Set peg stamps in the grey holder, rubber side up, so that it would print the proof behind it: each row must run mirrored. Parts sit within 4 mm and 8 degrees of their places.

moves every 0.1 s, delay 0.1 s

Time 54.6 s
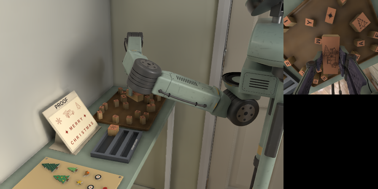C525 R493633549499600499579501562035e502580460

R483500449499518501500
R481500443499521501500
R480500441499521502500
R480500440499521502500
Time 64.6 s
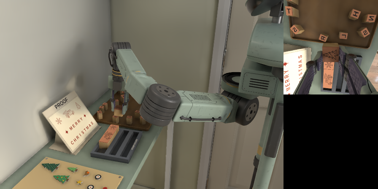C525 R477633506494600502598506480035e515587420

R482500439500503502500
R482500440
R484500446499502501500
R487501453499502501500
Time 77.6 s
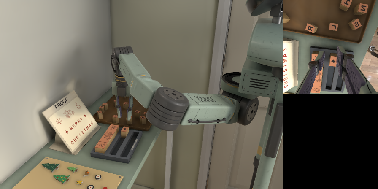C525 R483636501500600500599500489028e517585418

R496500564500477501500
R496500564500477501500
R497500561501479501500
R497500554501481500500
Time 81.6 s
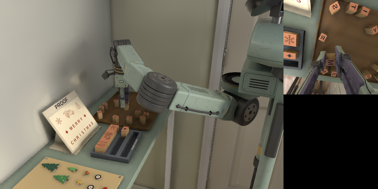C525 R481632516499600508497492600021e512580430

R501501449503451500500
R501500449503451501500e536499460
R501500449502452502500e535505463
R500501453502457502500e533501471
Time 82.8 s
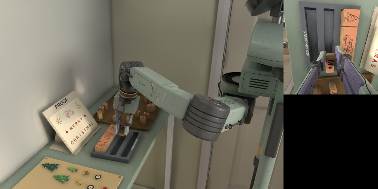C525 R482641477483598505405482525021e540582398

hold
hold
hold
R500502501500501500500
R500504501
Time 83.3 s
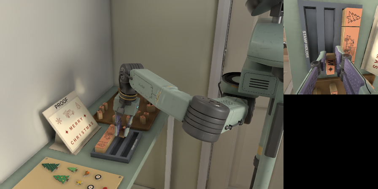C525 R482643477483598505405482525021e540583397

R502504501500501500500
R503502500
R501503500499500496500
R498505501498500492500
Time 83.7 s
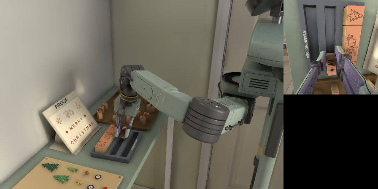C525 R483644478484599505405483527021e540583397

R498507503497500490500
R498506504497500491500
R499504503498500494500
R499502502499500496500
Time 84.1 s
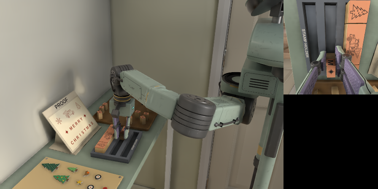C525 R481647479497600501404497527021e533583402

R499501501499500498500
hold
hold
hold
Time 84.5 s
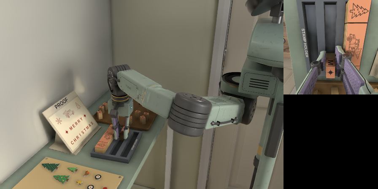C525 R481647479500600500404500527021e531583404

R500500500500500500510
R500500500500500500507
hold
hold
R500497500
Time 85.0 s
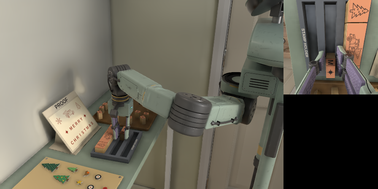C525 R481647479500600500404500527027e531583404

R500492500
R501486501500501500500
R501481502
R502480507500505500500
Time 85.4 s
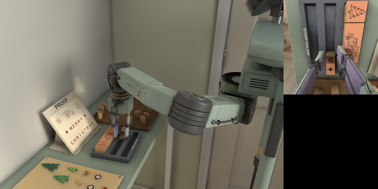C525 R481644479500600500404500527028e531582404

R504481517500512500500
R508487529500520500500
R512494540500527500500
R515499551500534500500e469507529
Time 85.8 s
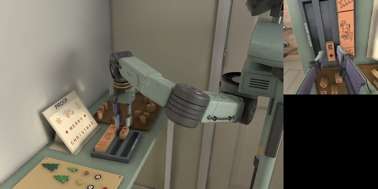C525 R483636485500600500408500539028e528579408

R517500558500539500500
R518501561500542499500
R518500564500544500500
R518500563501543500500
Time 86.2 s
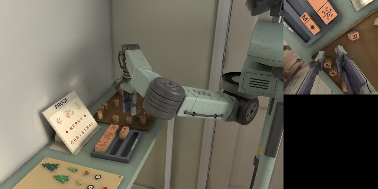C525 R491635511500600499449501586028e514581424

R518500562501542500500
R519500563501543500500
R518500562501543500500e483511560
R518500563501543500500e487513563
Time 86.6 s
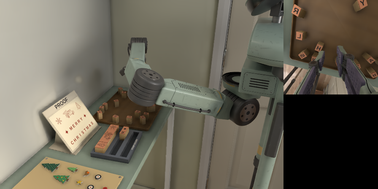C525 R499635539500600499512501599028e503583449

R518501563501543500500
R517500560501541500500
R515500552501536501500
R511504541501528501500
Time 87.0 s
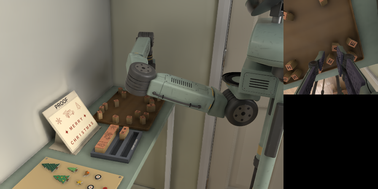C525 R507635566501600499569500572028e500588477

R509509531501521500500
R504512519501513500500
R501512509501506500500
R500508502501502500500
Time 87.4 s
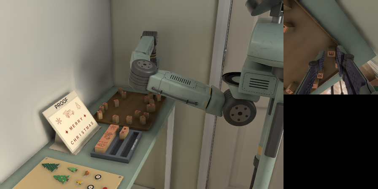C525 R511639580500600499589500545028e501591492

hold
hold
hold
hold
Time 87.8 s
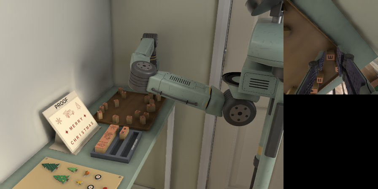C525 R511641581500600500590500543028e501592492

hold
R500505500
R500510500
R499514500
R500515500
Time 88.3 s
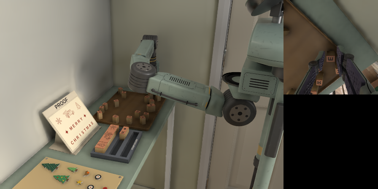C525 R511644581500600500590500543028e501593492

R500510500
R500504500500500500472
hold
R500501500
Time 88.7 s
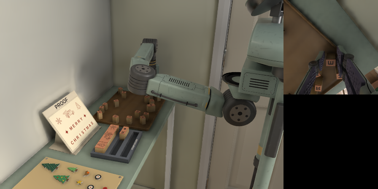C525 R511647581500600500590500543026e500595491

hold
hold
hold
R500500500
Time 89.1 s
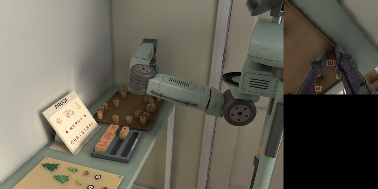C525 R511647581500600500590500543021e500595491

R500495500
R500490500
R500482500
R500477499
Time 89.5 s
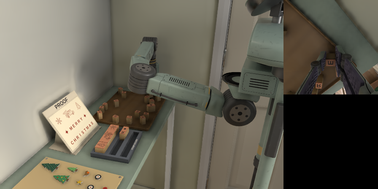C525 R511644581500600500590500543021e501594491

R500476498500499500500
R499477496500497500500
R497483488500492500500
R494489478500486499500
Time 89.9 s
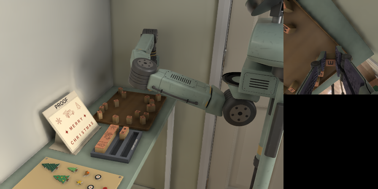C525 R511634579500600500589500546021e502589491

R490495466501478498500
R488499456501471498500
R485500447501466498500e497500443
R484500442502463498500e501501437
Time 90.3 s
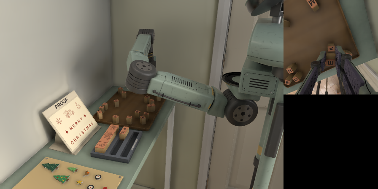C525 R506632563502600503566497575021e500586476

R483500440502461498500
R483500439502460498500
R484500441502461499500
R483500439502461500500
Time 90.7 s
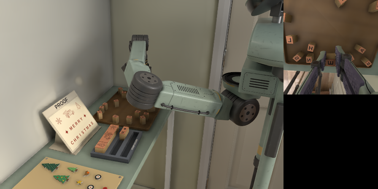C525 R499633537501600508513492599021e503586447

R483500439502461500500
R483500440502461500500e532500446
R483500441502461500500
R483500441502461501500
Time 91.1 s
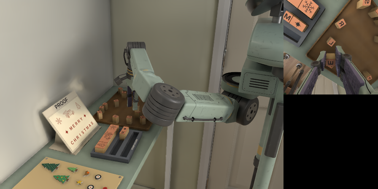C525 R491632510495599511455488589021e516585420

R483500441501462502500
R483500442501463502500
R485500450501468502500
R488501460500474502500
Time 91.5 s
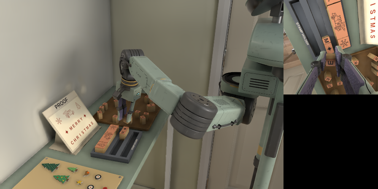C525 R484632485487599509415484550021e533583402

R492506471499481501500e516501489
R495511481500487501500
R497516491500494500500
R499519497500498500500
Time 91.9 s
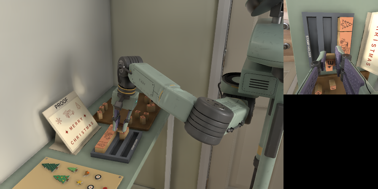C525 R481636473483598505405482526021e542584396

R500517500
R500512501
R500506500
hold
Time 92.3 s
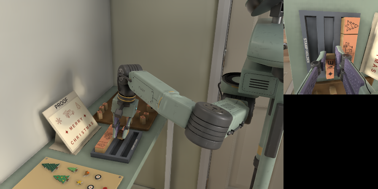C525 R481642473483598505405483526021e541586395

hold
hold
R500502500
R501504500500501500500
R502504500
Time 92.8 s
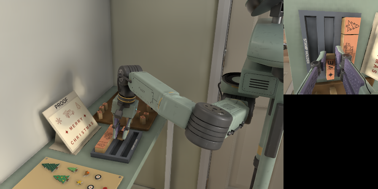C525 R481643473483598505405483526021e541587395

R503503500
R501504501499500496500
R498505502498500492500
R498507503497500490500
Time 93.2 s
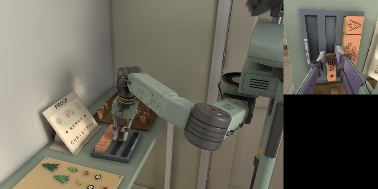C525 R481645473487599504405486526021e541587395

R498507503497500491500
R499504503498501493500
R499501502499501496500
R500500501499500498500
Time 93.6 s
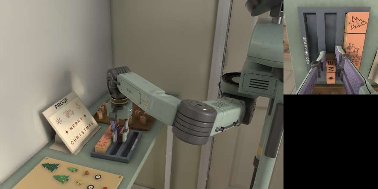C525 R480647474499600501404499527021e534587400

hold
hold
R500500500500500500510
R500500501500500500507
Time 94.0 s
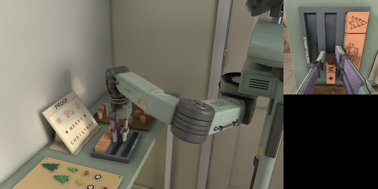C525 R480647475500600500404500527021e533586401

hold
hold
R500498499
R500494499
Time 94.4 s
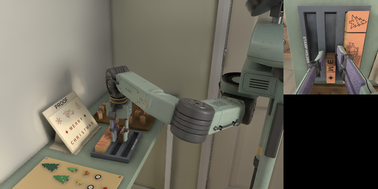C525 R480647475500600500404500527028e533586401

R500488500
R499482502
R498480507500502500500
R497481515500504500500
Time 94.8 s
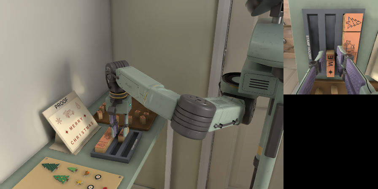C525 R480641475500600500404500527028e533584402

R495486525500505500500
R493492535500507500500
R491497545500509500500
R490500552500511500500
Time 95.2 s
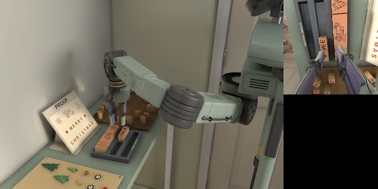C525 R478635488500600500407500536028e526581410

R490501553500511500500e468503540
R491501547501510501500e473505537
R493504537501508501500
R495509525501505501500
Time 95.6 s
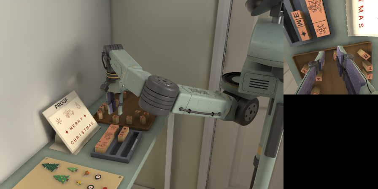C525 R473636509500600500414500550028e513581427

R496512516500503500500
R498511507
R500508502
hold
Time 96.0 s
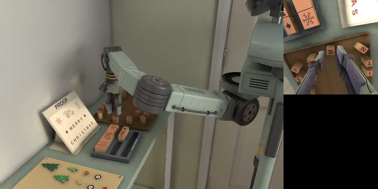C525 R472640515501600499416501554028e509583433

hold
hold
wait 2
R500505500500501500500
R500510500
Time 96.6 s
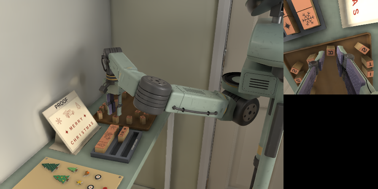C525 R472641515500600500416500554028e509584433

R500513500500501500500
R500513500
R500510500
R500505500500500500472
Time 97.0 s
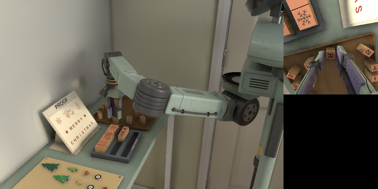C525 R472646515500600500416500555028e508586433

hold
R500500500
hold
hold
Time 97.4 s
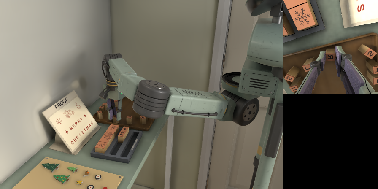C525 R472647515500600500416501555022e508587433

hold
hold
R500495500
R500489500
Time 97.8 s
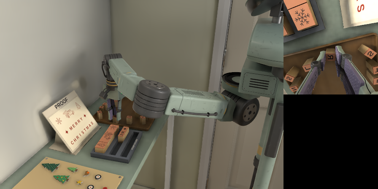C525 R472647515500600500416501555021e508587433

R500482500
R500478499
R500476498
R501477494501499501500
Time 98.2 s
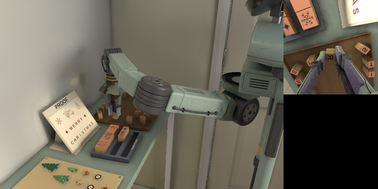C525 R472640515500600500416500555021e509583433

R503484484501497502500
R505491474501495502500
R506495461502492503500e523501462
R508498451503490504500
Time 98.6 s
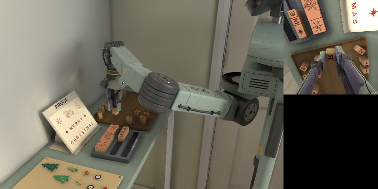C525 R473633509497600501414497551021e514579427

R510500444503489505500
R510500443502488505500
R509500448501489505500
R507501456501491504500
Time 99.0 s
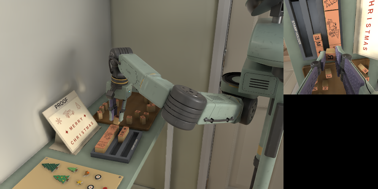C525 R477632485489599505407488536021e530581406

R505506469501494503500
R503512480500496502500
R501517489
R501519496
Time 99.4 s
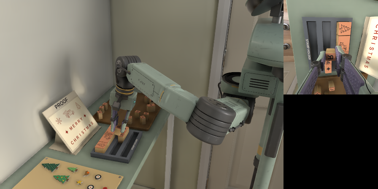C525 R480635471483598505405483526021e543583395

R500517500
R500512501
R500506500
hold
